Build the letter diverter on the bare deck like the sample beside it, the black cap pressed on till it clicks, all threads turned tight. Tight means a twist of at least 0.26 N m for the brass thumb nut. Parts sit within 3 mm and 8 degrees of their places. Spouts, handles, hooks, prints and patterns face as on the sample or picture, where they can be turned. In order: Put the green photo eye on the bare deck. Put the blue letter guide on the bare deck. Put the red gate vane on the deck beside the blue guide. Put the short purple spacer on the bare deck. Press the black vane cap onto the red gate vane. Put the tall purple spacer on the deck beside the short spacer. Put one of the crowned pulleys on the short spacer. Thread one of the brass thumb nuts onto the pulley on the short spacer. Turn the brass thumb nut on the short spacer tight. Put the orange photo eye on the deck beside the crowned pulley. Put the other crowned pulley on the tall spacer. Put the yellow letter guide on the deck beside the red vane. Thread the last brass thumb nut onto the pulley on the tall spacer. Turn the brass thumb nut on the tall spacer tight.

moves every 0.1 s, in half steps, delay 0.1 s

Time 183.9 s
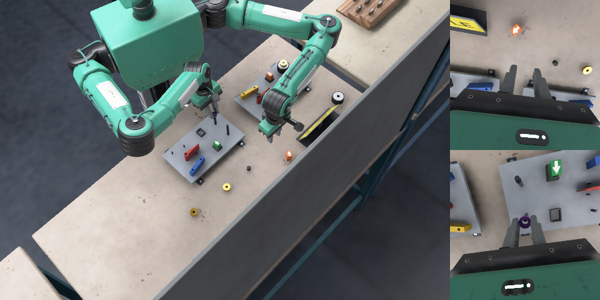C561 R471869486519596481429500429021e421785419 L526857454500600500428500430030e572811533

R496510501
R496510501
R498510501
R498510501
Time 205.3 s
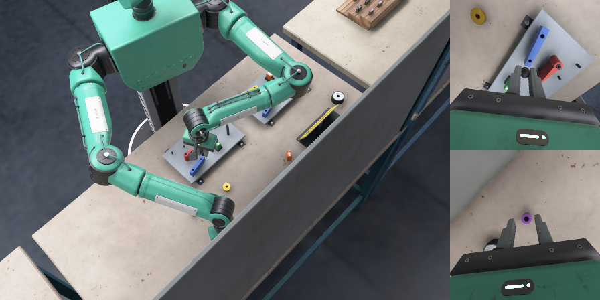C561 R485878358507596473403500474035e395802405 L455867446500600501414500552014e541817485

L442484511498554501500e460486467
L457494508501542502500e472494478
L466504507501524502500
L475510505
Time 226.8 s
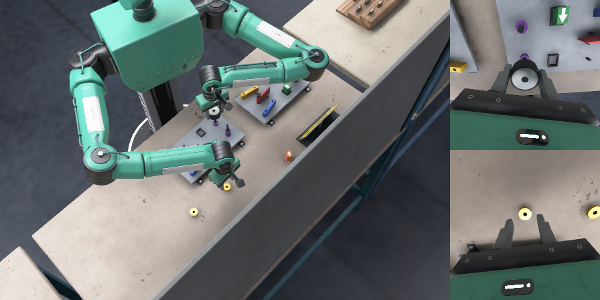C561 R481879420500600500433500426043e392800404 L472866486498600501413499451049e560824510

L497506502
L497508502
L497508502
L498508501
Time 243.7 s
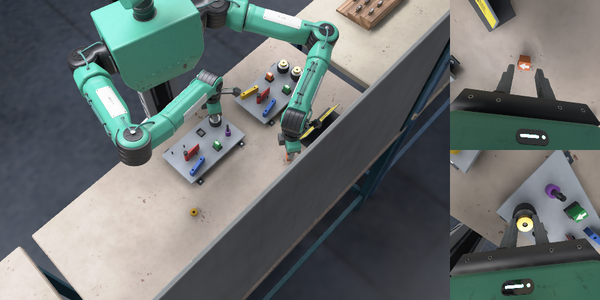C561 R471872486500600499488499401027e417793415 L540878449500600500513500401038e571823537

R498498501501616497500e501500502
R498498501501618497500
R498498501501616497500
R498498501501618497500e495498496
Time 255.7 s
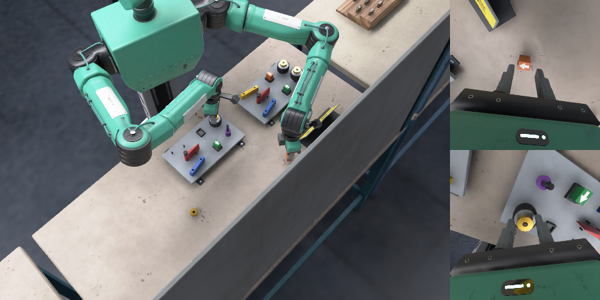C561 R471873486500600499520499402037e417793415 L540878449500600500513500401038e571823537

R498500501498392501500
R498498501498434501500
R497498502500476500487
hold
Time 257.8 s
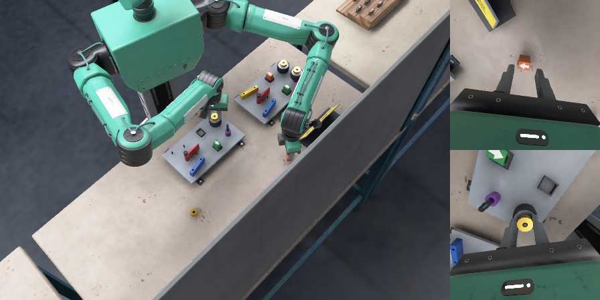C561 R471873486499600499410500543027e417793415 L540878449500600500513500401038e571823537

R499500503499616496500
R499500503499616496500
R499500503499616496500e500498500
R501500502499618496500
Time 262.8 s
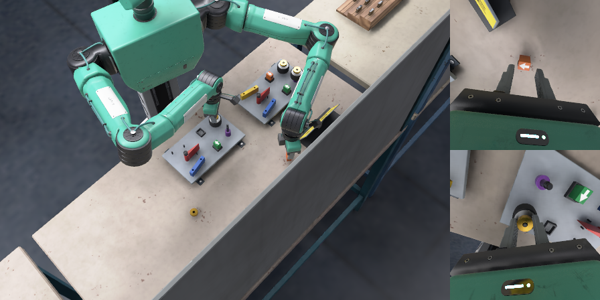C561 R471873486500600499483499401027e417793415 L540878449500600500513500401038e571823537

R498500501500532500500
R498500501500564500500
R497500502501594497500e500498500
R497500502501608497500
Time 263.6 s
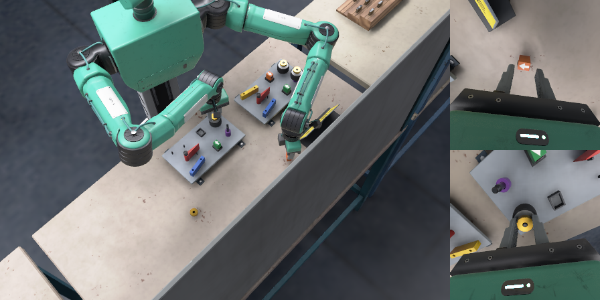C561 R471873486499600498400499491027e418793416 L540878449500600500513500401038e571823537

R498500501501612494500
R499500503499612496500
R499500503499612496500
R499500503499612496500
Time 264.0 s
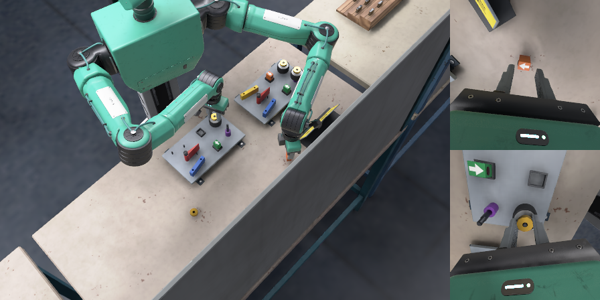C561 R471873486499600499421500561027e417794416 L540878449500600500513500401038e572823537

R499500503499612496500
R500500500499612496500
R500500500499610496500e496496498
R500500500499610496500
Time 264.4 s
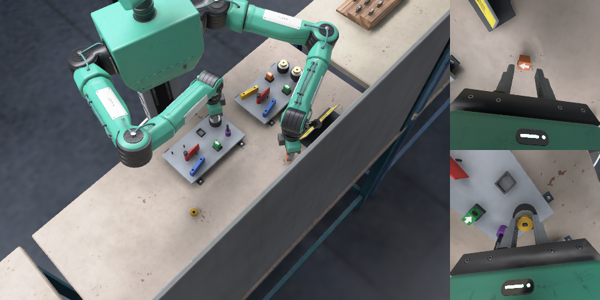C561 R471873486499600499494501600027e417794415 L540878449500600500513500401038e572823537

R500500500499610496500
R500500500498610497500
R500500500498604497500
R500500500499566498500
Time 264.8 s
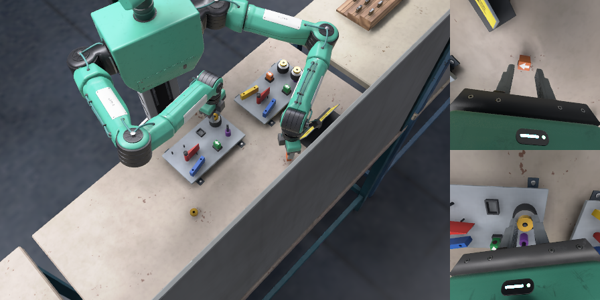C561 R471873486500600499569501572027e417795415 L540878449500600500513500401038e571823537

hold
hold
hold
R500500500499504498511 L499518503
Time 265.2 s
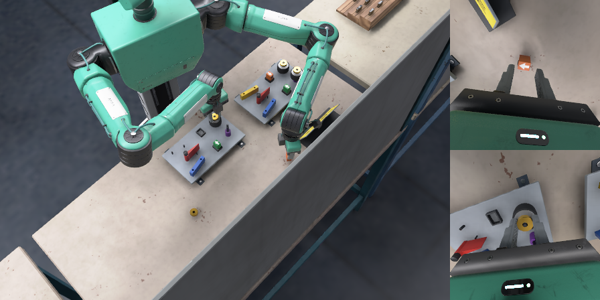C561 R471873486500600499581501559027e417795415 L540878449500600500513500401038e572823537

L502538503
L502542503
L498534501
L497520502
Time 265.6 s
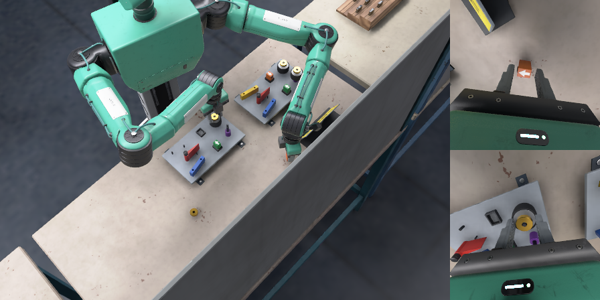C561 R472873486500600498582501558038e417795415 L541885450500600500513500401038e571827537

hold
hold
L497498499500500500462
hold
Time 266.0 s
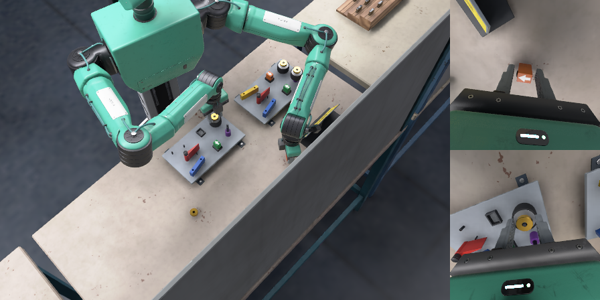C561 R471873486500600498582501557038e417795415 L541887450500600500513500401030e571827537

hold
hold
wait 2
R497474499
R498452494502502499526
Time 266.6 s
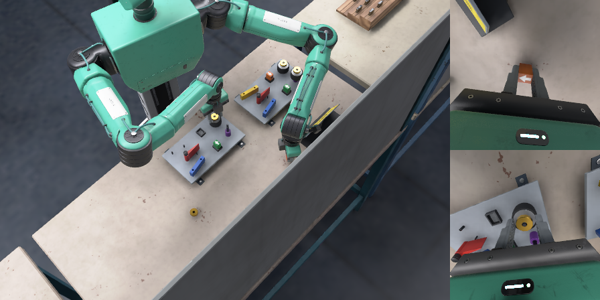C561 R471871486500600498582501557038e417794415 L541887450500600500513500401022e571827537

R503448476502510499500
R511452456501522497500
R519464436504536495500
R523476421505544494500
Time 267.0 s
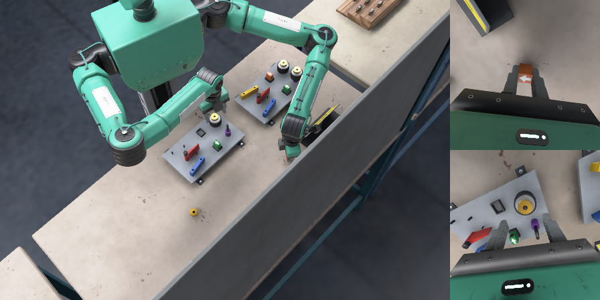C561 R474861477502600500590498543064e409789412 L541887450499600500513500401022e571827537

R524484412503548493500
R527488409503550493500
R529490405504550492500e457500484
R527492406505550494500
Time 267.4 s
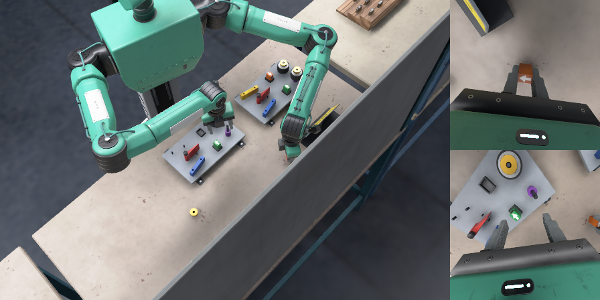C561 R481859457508600501599492507064e398789407 L541887450500600500513500401022e571827537

R527492406505550494500
R527494409508548494500 L497494502
R528496407508548494500 L495472503
R528498407508550494500 L491448504500502500500
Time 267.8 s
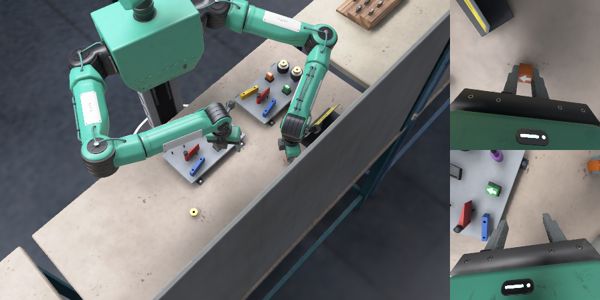C561 R487858436512599504594490469064e393792405 L541885450500600500513500401022e571826538

R527502406507550493500 L477432509500516500500e503470491
R525506407507548493500 L459426514500534500500
R527516409510548493500 L439426521502552499500
R526524411511546495500 L427430524502564499500
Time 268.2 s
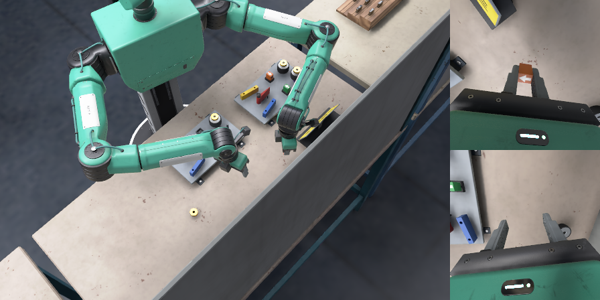C561 R493859418517598504579489439064e391796404 L535872452500600500495500400022e572820536

R526532411512544496500 L422430525500568500500
R527538413512544496500 L418434525501568502500
R527540416511546495500 L415446528503570501500
R525540420511546495500 L413458529503572501500e488484458
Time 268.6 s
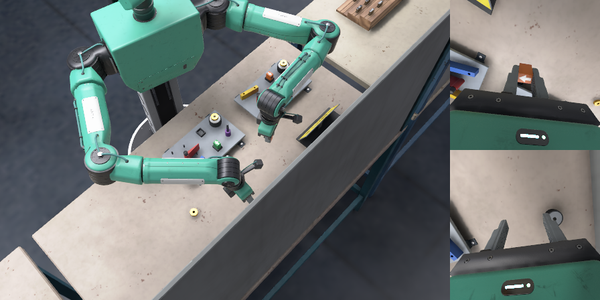C561 R500868395522597507549495413064e395804405 L515857458500600500441500420022e571816530

R521536432511540495500 L413472529501572502500e485486457
R517530447509534496500 L416486527501570502500e484496455
R512528465503520498500 L418496525500570500500e480502450
R507528478 L416502527500572500500
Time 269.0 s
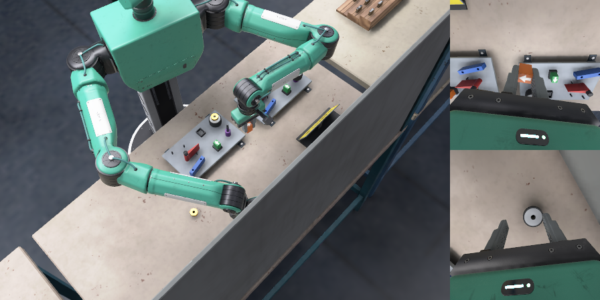C561 R504875384526596508527501404064e401810407 L499853463500600501410500456022e567814521

R502516489 L415510528501572502500
L413520529501572502500
L413532529500572500500
L415540528500570500500
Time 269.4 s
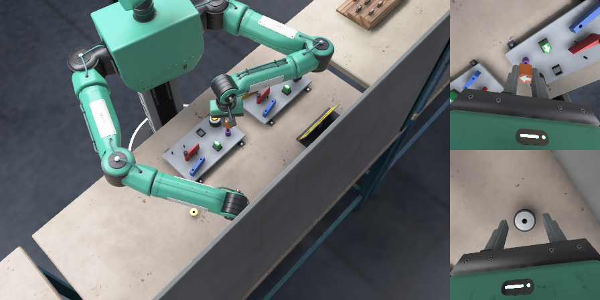C561 R505879381526596507526500403064e402811407 L478858470501600501402500518022e560817508

L418544525499570503500
L422546525499568503500
L437540522500558500500
L453532516500546500500
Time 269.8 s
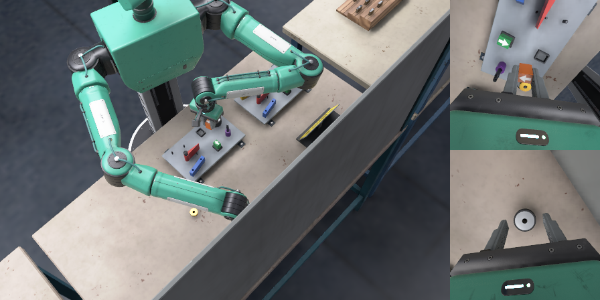C561 R505879381526596507526500403064e402811407 L462868474500600501422500563022e550824496

L468530513500526500500
L480530509
L491518504
hold
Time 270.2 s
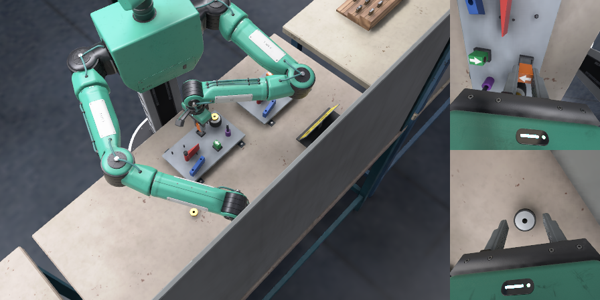C561 R505878381527596507526500403064e402811407 L457873476500600501430500572022e547828493

hold
hold
L498500501
L498506501
L498510501
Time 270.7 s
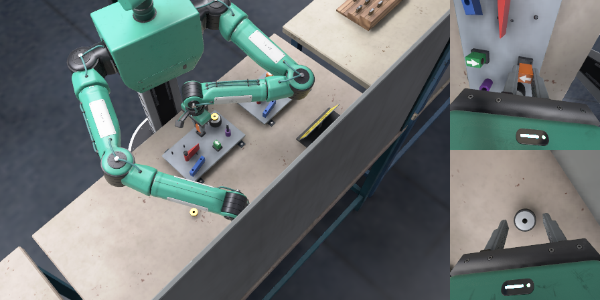C561 R505878381527596507526500403064e402811407 L457874476500600501430500571022e547829493

L499510503
L499508503
L498508501
L500510500
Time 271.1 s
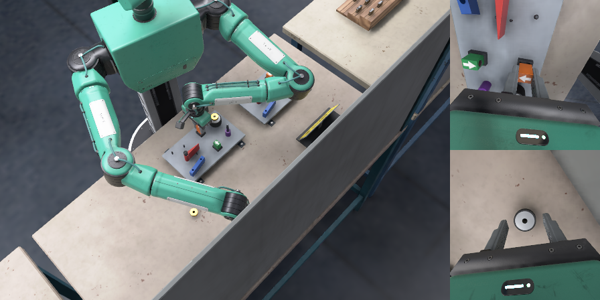C561 R505878381527596507526500403064e402811407 L457877476500600501430500571022e547830494

L500510500
L499510503
L499512503
L499512503
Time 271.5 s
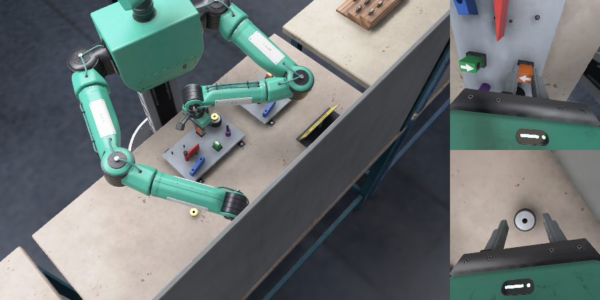C561 R504878381527596507526500403064e402811407 L457879476500600500430500571022e547831494

L499514503
L499516503
L499516503
L499518503
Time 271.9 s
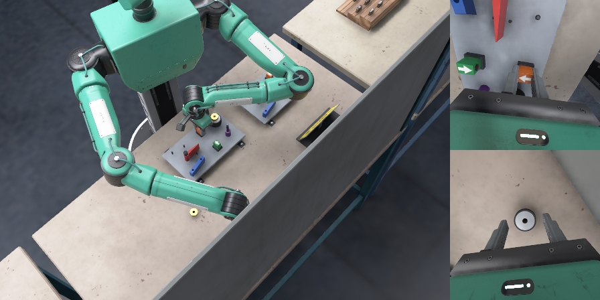C561 R504878381527596507526500403064e402811407 L457880476500600500430500571022e547832495

Le502502503
hold
hold
hold
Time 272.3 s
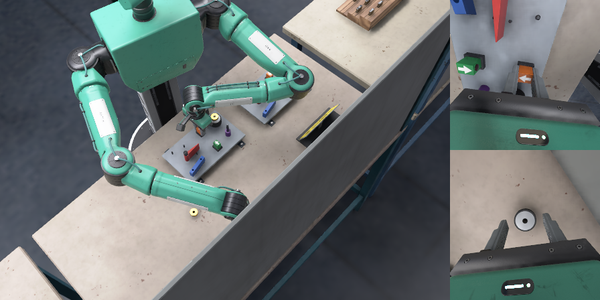C561 R504879381527596507526500403064e402811408 L457880476500600500430500571022e547831495

R497514502 L499508503
R494530502 L499502503499500498510
R494540502 L499500503
R495540503
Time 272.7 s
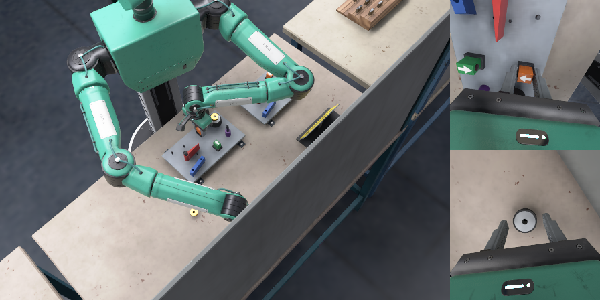C561 R504886381526596507526500403064e402815408 L457880476500600500430500571032e547831494

R496534505
R497526502
R498512501
R498502501 L498498501
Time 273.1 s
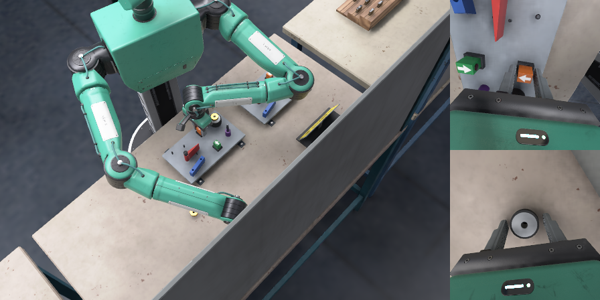C561 R503891382527596507526500403064e402818408 L457880476501600500430500571032e547831494

hold
R498498501500500500481
hold
hold
hold
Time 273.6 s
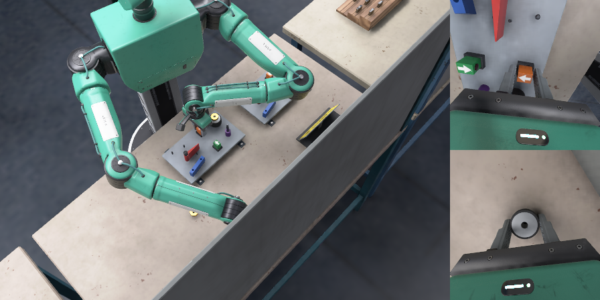C561 R504891381527596507526500403049e403818408 L457880476501600500430500571032e547831494

hold
R499498503500500500495
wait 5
R498498504
hold
hold
hold
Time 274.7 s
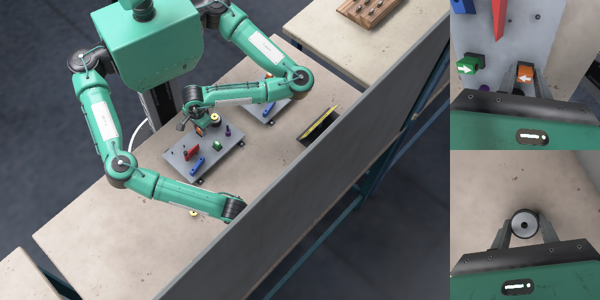C561 R504891382526596507526500403049e403818408 L457880476501600500430500571032e547831494

R499474506 L501474502
R496450512 L506448501
R491442533498492501500 L522436504500496500500
R485448556500482500500 L541438506499488498495
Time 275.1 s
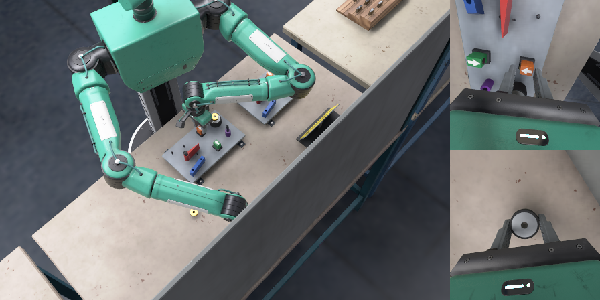C561 R503882387526596508530500405049e400813407 L461869476501600500428501569032e549825495

R484456579500474500500 L565452506498476497500
R482466593500468500500 L587466506498468497500
R479472600500466500500e478482493 L598476508498466497500
R479474602503466501500e482482495 L602480507497464495500
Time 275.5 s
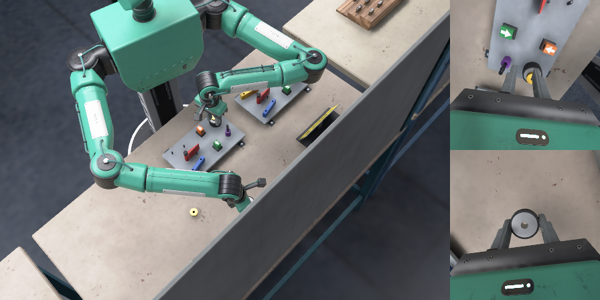C561 R499875404524596513549499413049e394808404 L478862477503600499415503553027e562819510

R477474601503468501500 L601482508497464495500
R476474602501468502500 L605482508498464494500
R477474604500466500500 L604480506498464494500
R477476604502466499500 L602482507497464495500
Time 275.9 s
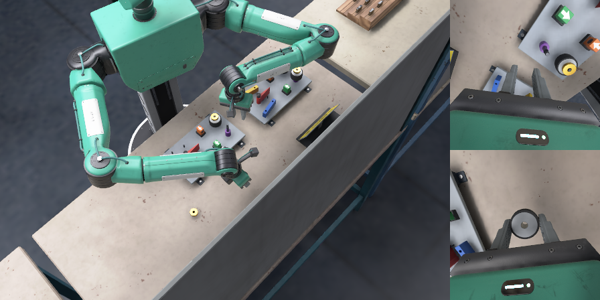C561 R494870429519596519571500430049e392804404 L504858479507600498403507525027e572815533

R477474601502468499500 L602486507497466495500
R477474601500468500500 L602488507497466495500
R476474599501466502500 L601490505495464496500
R476474599501466502500 L603494504495464496500
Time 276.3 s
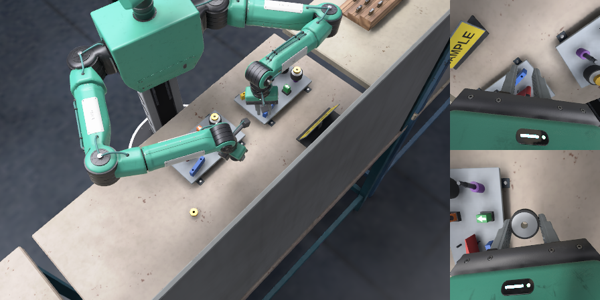C561 R489864451513596524586501450049e394802405 L527856480510599497401510497027e575812554

R476476599502468499500 L604496506494464495500
R476478595502468499500 L602498507492464496500
R479482578500470500500 L601498505492466496500e497488556
R483490560500476500500 L603498504494464495500
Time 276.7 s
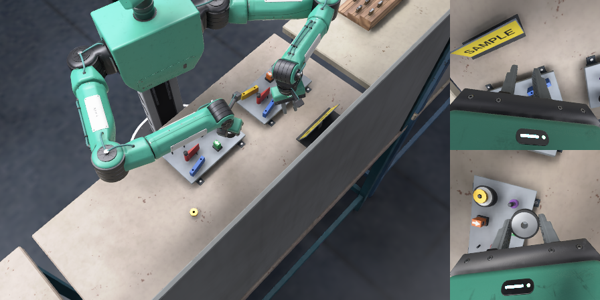C561 R485860469508596526596500471049e400800407 L551856481514599495405512470027e575810569

R489502540501486502500 L603498504495464496500
R491510526 L601500505493464497500
R495508513502500499500 L601504505492464496500
L601510505492466496500
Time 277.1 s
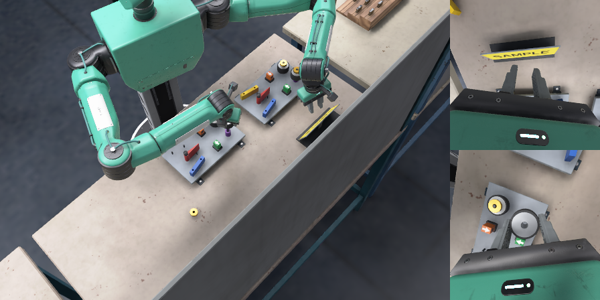C561 R484862474506596528597501475049e403801408 L574857483517598495417511445027e574810577

L599518506492466496500
L598524505491466497500
L598530505491468497500
L597530506491468497500
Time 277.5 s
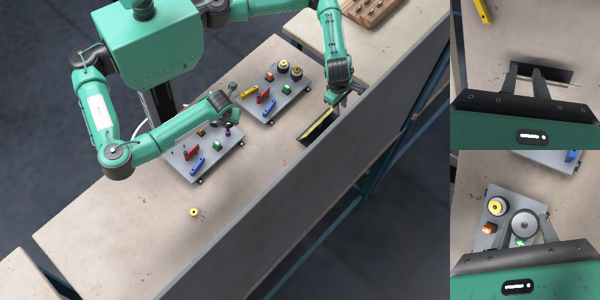C561 R484862474507596528597501475049e403801408 L594863484520598493432509427027e574811580

R497498502 L598530505491466497500e502504492
L596530504491468497500e503504483
L594530503491468497500e505508475
L593532504491466497500
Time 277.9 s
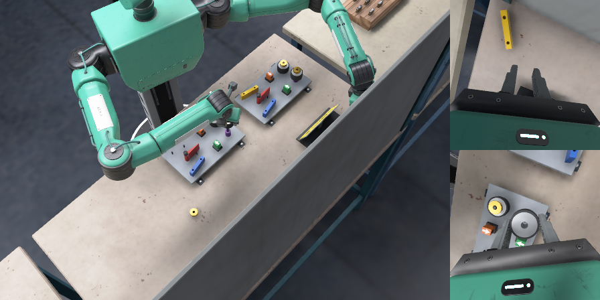C561 R484862474507596528597501474049e403801408 L619871485523597492456504410027e574812578

L577526502491468497500
L560522502492474496500
L542524500495486496500
L526524499
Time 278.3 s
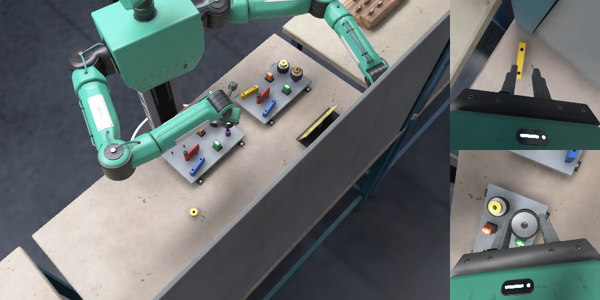C561 R484862474507596528597501475049e403801408 L631876486526596492470500405027e575815573

L512514499
L500502500500500500500
hold
hold
hold
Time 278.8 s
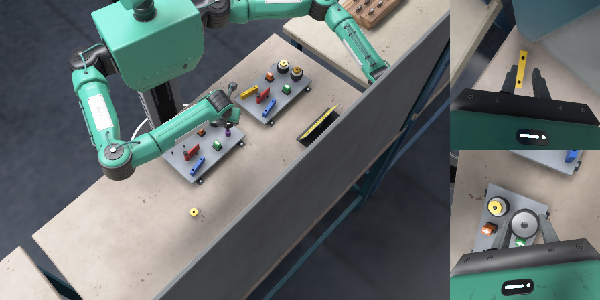C561 R484862474507596528597501475049e403801408 L633878486526596492470500404027e575816572

hold
R497498499 L497496499
hold
hold
R496498501
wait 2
R497500499
R496504501
R496506501
